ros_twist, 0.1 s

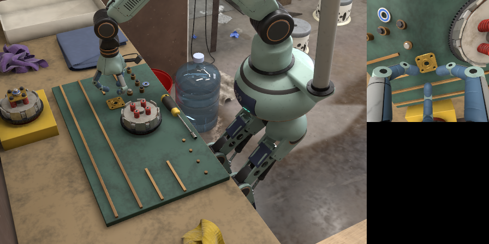R 501 -115 81, 0 1 -100, 72 69 0, 37, tips 0 -27 133, 23 13 132, -23 13 132. Base. Camera 785 989 940, -33 -67 -67, -90 44 0

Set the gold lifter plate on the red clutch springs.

twist: {linear: {x: 0.006, y: -0.002, z: -0.091}, angular: {x: 0.00, y: 0.00, z: 0.00}}
gripper: {position: 0.037}
thumb: {thumb_x: 0.000, thumb_y: 0.000, thumb_z: 0.000}
index: {index_x: 0.000, index_y: 0.000, index_z: 0.000}
middle: {middle_x: 0.000, middle_y: 0.000, middle_z: 0.000}
cmd_vel: {linear: {x: 0.000, y: 0.000}, angular: {z: 0.00}}
